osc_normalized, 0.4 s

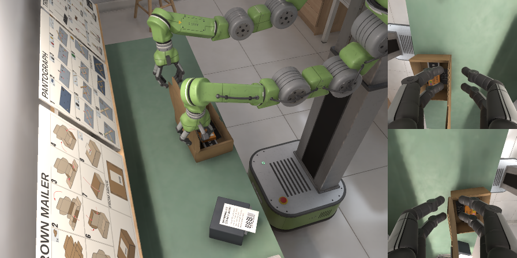R 641 -155 983, -4 17 -99, -100 1 4, 26, tips 19 -22 145, 18 20 145, -18 20 145, -18 -20 145. L 631 143 985, -2 -18 -98, 100 7 -3, 34, tips 18 25 147, 18 -25 146, -18 -25 147, -18 26 146. Base. Camera 845 887 1919, -18 -63 -76, -96 29 -1

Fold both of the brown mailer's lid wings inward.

[0.024, 0.043, 0.002, 0.011, 0.011, 0.022, 0.50, 0.000, -0.073, 0.031, 0.000, 0.109, 0.046, 0.000, 0.133, 0.050, 0.000, -0.139, 0.051, 0.017, -0.045, 0.003, 0.003, 0.014, -0.002, 0.51, 0.000, 0.014, 0.004, 0.000, -0.024, 0.008, 0.000, -0.022, 0.008, 0.000, 0.016, 0.008, 0.000, 0.000, 0.000]
